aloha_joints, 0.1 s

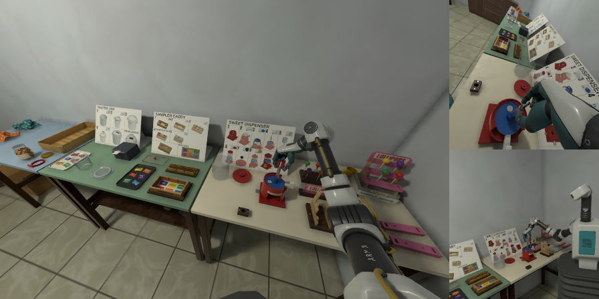R joints 41 43 79 71 -99 -33, 519 -423 203, -11 13 -98, 77 64 0, 13, tips 15 27 124, 15 67 126, 6 44 74, -10 40 66, -21 39 60. Torso joints 364. Base. Camera 90 -30 681, 78 -22 -59, -27 -96 0
[0.716, 0.757, 1.379, 1.244, -1.725, -0.580, 0.14, 0.015, 0.027, 0.124, 0.015, 0.067, 0.126, 0.006, 0.044, 0.074, -0.010, 0.040, 0.066, -0.021, 0.039, 0.060, 0.364, 0.000, 0.000, 0.000]

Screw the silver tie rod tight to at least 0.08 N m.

[0.715, 0.757, 1.379, 1.243, -1.725, -0.580, 0.07, 0.015, 0.031, 0.125, 0.016, 0.061, 0.126, 0.006, 0.044, 0.073, -0.010, 0.040, 0.066, -0.021, 0.039, 0.059, 0.364, 0.000, 0.000, 0.000]
